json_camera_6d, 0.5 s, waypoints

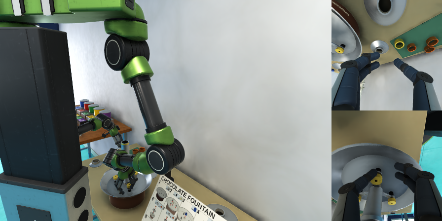R -210 416 981, -10 92 39, -80 16 -58, 37, tips 0 -30 146, 12 25 146, -12 25 146. L -302 229 1272, 42 84 34, -14 -31 94, 30, tips 0 24 145, 12 -23 147, -12 -23 146. Base. Camera 810, 2 -96 -28
{"right": {"position": [-0.210, 0.416, 0.981], "rotation": [0.592, 0.367, -0.718, -0.800, 0.158, -0.579], "gripper": 0.037, "thumb": [0.000, -0.030, 0.146], "index": [0.012, 0.025, 0.146], "middle": [-0.012, 0.025, 0.146]}, "left": {"position": [-0.302, 0.229, 1.272], "rotation": [-0.897, 0.442, 0.009, -0.141, -0.306, 0.941], "gripper": 0.030, "thumb": [0.000, 0.024, 0.145], "index": [0.012, -0.023, 0.147], "middle": [-0.012, -0.023, 0.146]}, "base": [0.000, 0.000, 0.000]}

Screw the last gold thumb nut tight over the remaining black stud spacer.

{"right": {"position": [-0.236, 0.413, 0.989], "rotation": [0.590, 0.370, -0.718, -0.800, 0.153, -0.579], "gripper": 0.030, "thumb": [0.000, -0.022, 0.144], "index": [0.012, 0.025, 0.146], "middle": [-0.012, 0.025, 0.146]}, "left": {"position": [-0.303, 0.229, 1.271], "rotation": [-0.897, 0.442, 0.009, -0.141, -0.306, 0.941], "gripper": 0.030, "thumb": [0.000, 0.024, 0.145], "index": [0.012, -0.023, 0.147], "middle": [-0.012, -0.022, 0.146]}, "base": [0.000, 0.000, 0.000]}
